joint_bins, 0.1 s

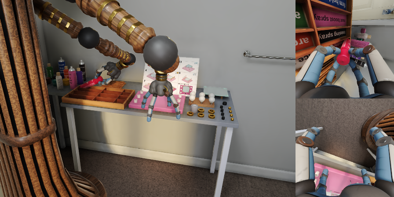R joints 98 66 -122 120 52 -77 -57, 410 -458 95, 0 0 -100, 0 100 0, 195, tips 0 -110 179, 109 0 179, 0 109 179, -109 0 179. L joints -64 60 104 63 -121 -84 -18, 579 150 112, -28 78 -57, -80 14 58, 44, tips 0 30 178, 31 -1 178, 0 -34 178, -31 0 178. Torso joints 500. Base. Camera -559 -1001 653, 77 50 -40, 55 -84 2

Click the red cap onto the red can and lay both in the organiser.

128 128 128 128 128 128 128 255 128 128 128 128 128 128 128 128 128 128 128 128 131 126 127 119 129 126 133 58 128 128 128 128 128 128 128 128 128 128 128 128 128 128 128 128
